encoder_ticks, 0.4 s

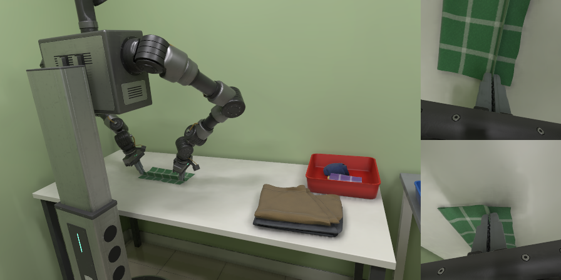R joints 56 26 -125 101 -11 -40 45, 364 -95 30, 24 35 -90, -97 0 -26, 2. L joints 52 32 -117 105 -24 -48 46, 355 164 29, 26 -18 -95, -97 0 -26, 2. Torso joints 927. Base. Camera -716 -918 636, 82 49 -30, 49 -87 -8
2684,2340,627,3195,1924,1596,2560,2,2644,2417,716,3238,1774,1501,2567,2,927,0,0,2048

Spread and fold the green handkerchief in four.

2678,2336,626,3190,1924,1593,2558,0,2637,2418,713,3236,1786,1499,2557,0,927,0,0,2048
